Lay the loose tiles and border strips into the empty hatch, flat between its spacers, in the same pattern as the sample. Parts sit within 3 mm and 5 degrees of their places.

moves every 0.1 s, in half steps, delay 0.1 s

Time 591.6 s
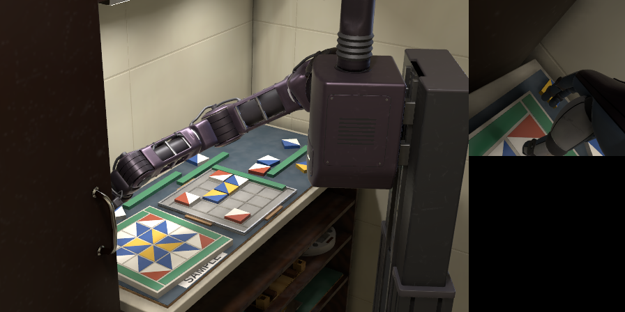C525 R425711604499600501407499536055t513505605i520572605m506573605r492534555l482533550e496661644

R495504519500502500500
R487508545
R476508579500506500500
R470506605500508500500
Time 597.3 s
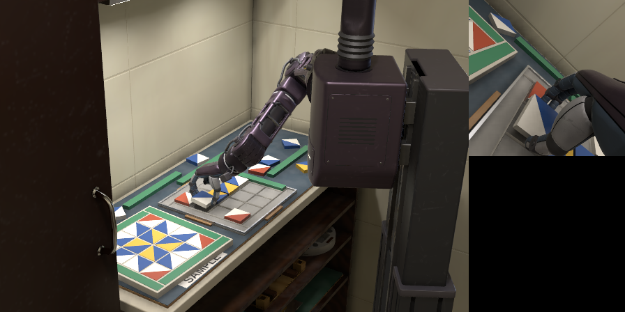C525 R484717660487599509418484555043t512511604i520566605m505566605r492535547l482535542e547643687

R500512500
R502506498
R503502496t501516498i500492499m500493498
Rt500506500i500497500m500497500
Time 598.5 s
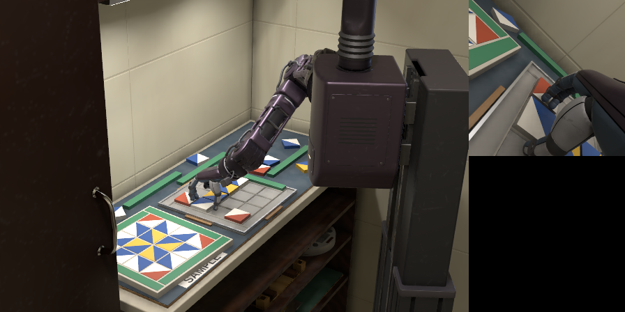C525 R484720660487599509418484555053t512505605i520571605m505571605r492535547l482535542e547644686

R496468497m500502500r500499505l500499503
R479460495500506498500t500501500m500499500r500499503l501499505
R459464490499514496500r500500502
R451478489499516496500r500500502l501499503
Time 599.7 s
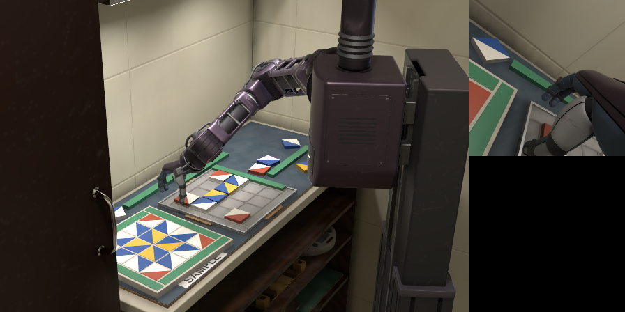C525 R462713656493600508432490573055t512505605i520573605m505573605r492534555l482533550e527645681

R421496486496526497500e416482455
R401496483494532497500e402486435
R388498479495534495500e395482418
R394504480494532497500e404484411
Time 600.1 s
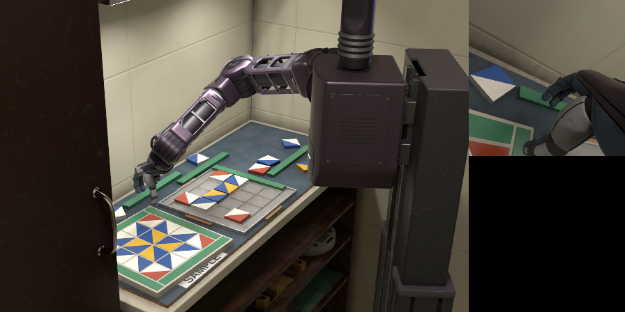C525 R445713654497600505448495585055t512505605i520573605m505573605r492534555l482533550e508640672

R414508483494528499500e423490416
R443512488496520499500e449498434
R467518493498512500500e469506451
R484526496e481514465
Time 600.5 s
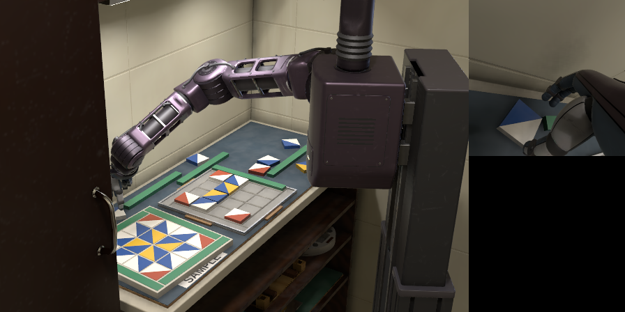C525 R429715651500600501463499593055t512505605i520573605m505573605r492534555l482533550e492638656

R492526497e491518476
R498516498
hold
hold
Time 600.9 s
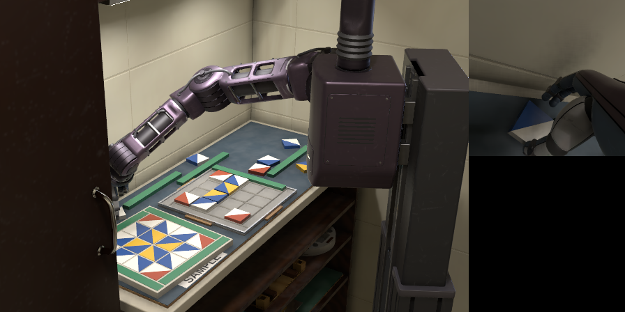C525 R427719651500600501465499594055t512505605i520573605m505573605r492534555l482533550e490640651

hold
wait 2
R505498497
hold
hold
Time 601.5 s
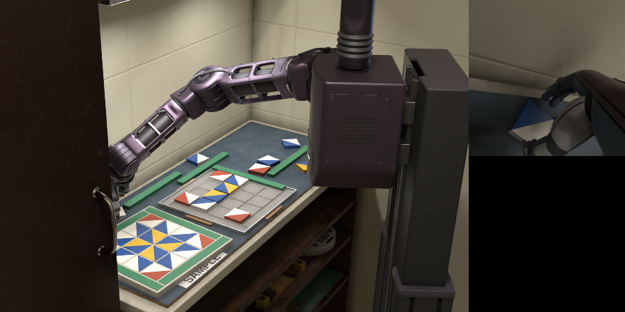C525 R427719651499600501465499594055t512505605i520573605m505573605r492534555l482533550e490640651

hold
R502510498500502500500
R505520497
R503520496
Rt501505500i500495500m500495500
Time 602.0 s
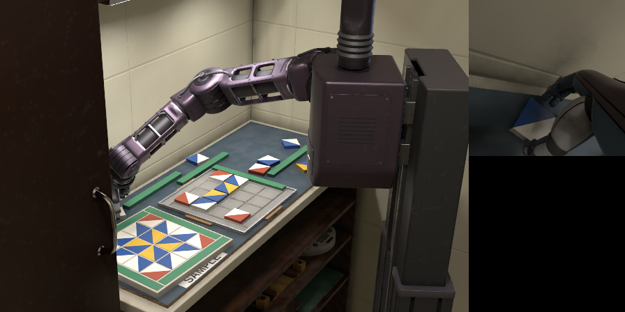C525 R427721651500600501465499594055t512505605i520573605m505573605r492534555l482533550e490642650

R502502498t501509500
Rt500504500i500495500m500495500
Rt500504500i500495500m500495500
Rt500502500i500498500m500499500
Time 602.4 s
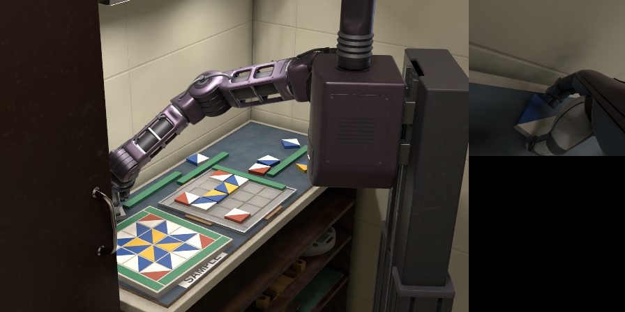C525 R427723651499600501465499594046t513510605i520568605m505568605r492534555l482533550e490643650

Rt501511499i499495500m500496499r500500498l500500499
Rt501520497i499492499m500492498l500500498
Rt501522496i499490499m500491498r500500497l501500498
R502496498t501522495i499488498m500489497l501500498
R502482498r500500498l501500498
R502466500500498500500r500500498l500500498
R511460506502484500500r500500498l500500498
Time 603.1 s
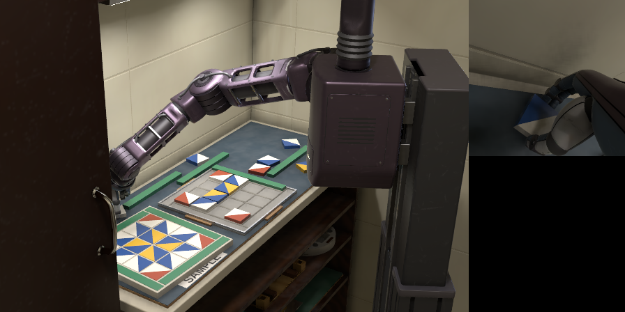C525 R428721651499600501465499594043t513512604i520567605m506567605r492534552l483533547e490642650

R527460512502468500500
R547466523504446503500m499489498r500500498l500500498e554458589
R564472532504428503500e574452602
R572482535504418503500
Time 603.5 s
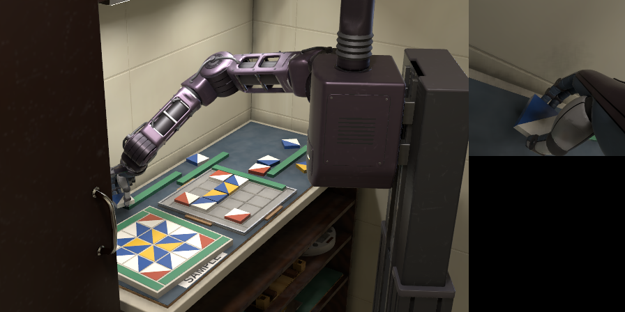C525 R434714655498600503441496581043t513512604i520567605m505567605r492534550l482533545e496635662

R576492535504416503500r499501498l500501499
R574498535501414504500
R574502535499414504500
R573500537499414504500
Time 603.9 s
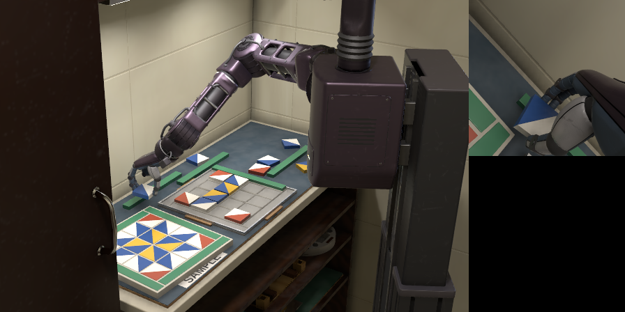C525 R448712662493600503407493535043t513512604i520567605m505567605r491535548l482534544e515629680

R573500537501414506500
R571500537499414506500
R569500539499416506500
R567498540497416506500e527482508
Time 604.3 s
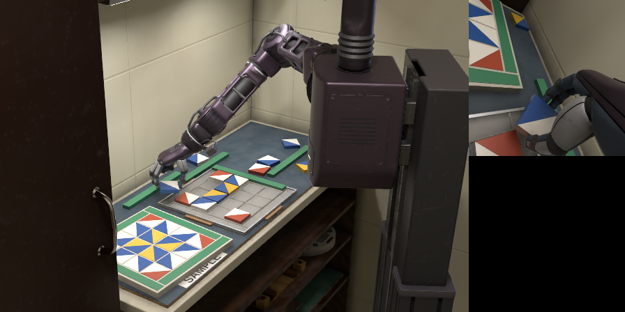C525 R462712669489599498403489477043t513512604i520567605m505567605r491535548l482534543e534625688

R567500540497416506500e526504504
R565508536498424500500e510520501
R556510533498436500500e496524497
R537512522498454500500e486524496
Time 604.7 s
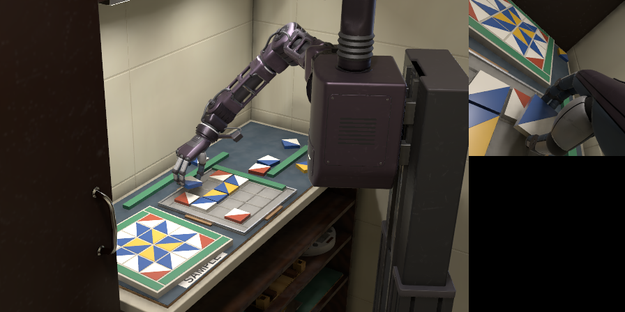C525 R475713676489599490430485430043t513512604i520567605m505567605r491535548l482534543e539625689

R524512514498470500500e489518494
R513514506500484500500e486518496
R506516503500492500500e489514494
R502512498
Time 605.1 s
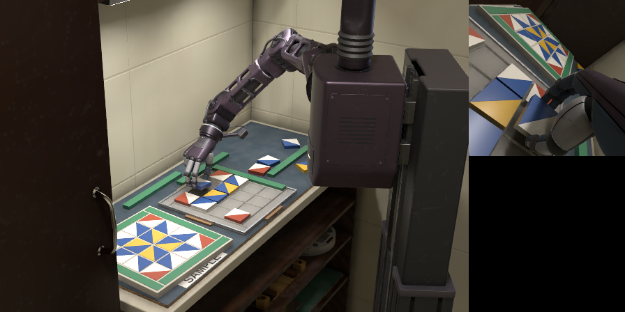C525 R480716679491599487445484418043t513512604i520567605m505567605r491535548l482534543e537628689

hold
hold
hold
R500506498
R500512498498500500500
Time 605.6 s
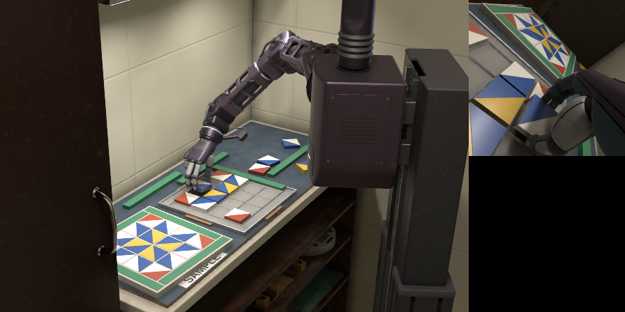C525 R480717679491599487445484418043t513512604i520567605m505567605r491535548l482534543e536630688

R498514498
R499512496
R500506498
R502502498t501517497i500492499m500492498r500501499l500501500
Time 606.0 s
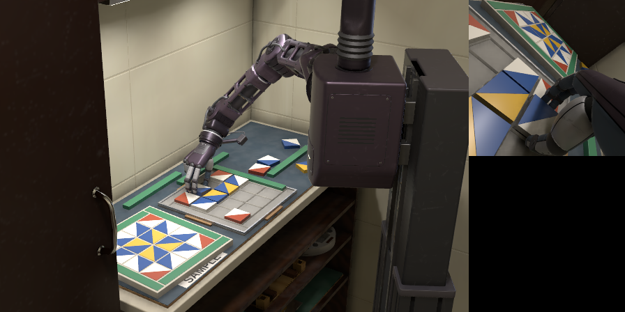C525 R480720679491599486446483418043t513512604i520567605m505567605r491535548l482534543e535632688

Rt500506500i500497500m500497500r500501500
Rt500499500i500501500m500501500r500499500l500499500
Rt500497500i500503500m500503500r500499500l500499500
Rt500496500i500505500m500505500
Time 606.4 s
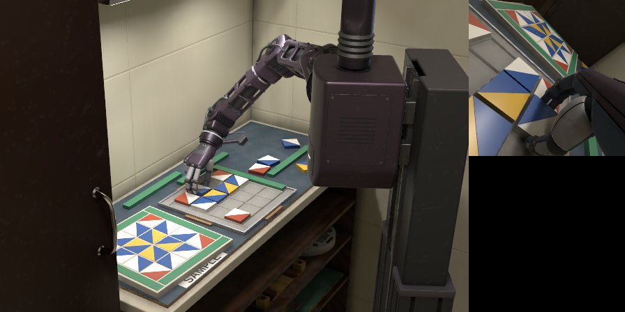C525 R480720679491599486445483418046t512510605i520568605m505568605r491535548l482534543e534632687

hold
Ri500501500
Rm500503500
R500496498t500496500i500503500m500507500r500500501l501500501
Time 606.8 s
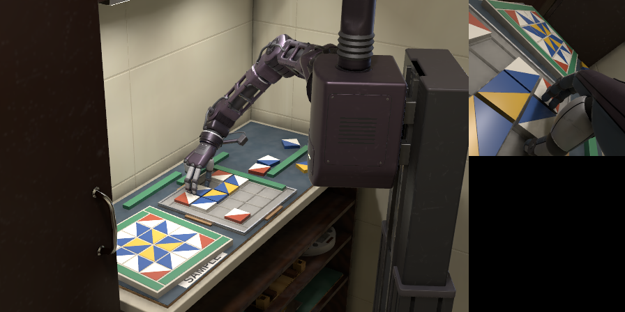C525 R480720679491599486445483418052t512507605i520572605m505571605r491534548l481534543e534632688

R500484498i500503500m500503500r500499503l501499502
R499468496500502500500t500499500i500501500m500499500r500500506l501499504
R483460481502512500500t500501500r500500505
R457462463502524498500t500501500i500499500m500499500l500500505
